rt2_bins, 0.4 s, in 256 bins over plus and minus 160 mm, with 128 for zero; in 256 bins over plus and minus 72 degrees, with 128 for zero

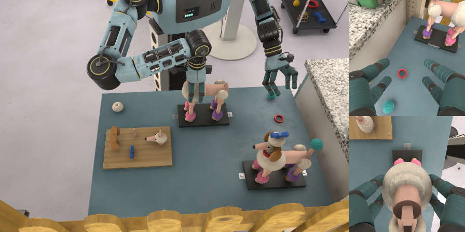R 337 -126 175, 0 0 -100, -93 38 0, 69, tips 19 -42 131, 19 43 131, -19 44 131, -19 -43 131. L 473 179 171, 73 0 -69, 0 -100 0, 57, tips 19 37 131, 19 -37 131, -19 -37 131, -19 37 131. Base. Camera 916 -486 981, -51 25 -82, 43 90 0

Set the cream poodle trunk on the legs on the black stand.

0 128 128 127 128 128 128 133 128 128 128 128 128 128 128 128 128 128 128 128 128 128 128 128 128 128 124 128 128 128 128 128 128 128 128 128 128 128 128 128 128 128
